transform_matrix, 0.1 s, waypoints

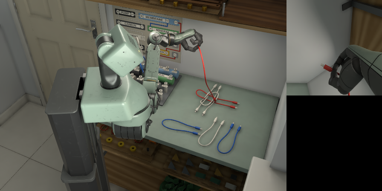R 444 657 343, 73 -14 -67, 66 36 65, 0, tips 24 46 129, 26 63 130, 8 55 74, -13 52 67. Base. Camera 136 -785 1249, -1 76 -65, 100 -3 -4
matrix: -0.150 0.664 0.732 0.444 0.922 0.362 -0.139 0.657 -0.358 0.654 -0.666 0.343; gripper: 0.000; thumb: 0.024 0.046 0.129; index: 0.026 0.063 0.130; middle: 0.008 0.055 0.074; ring: -0.013 0.052 0.067
base: 0.000 0.000 0.000

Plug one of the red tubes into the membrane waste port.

matrix: -0.200 0.575 0.793 0.404 0.814 0.549 -0.193 0.681 -0.546 0.607 -0.578 0.359; thumb: 0.023 0.058 0.123; index: 0.027 0.053 0.124; middle: 0.008 0.054 0.075
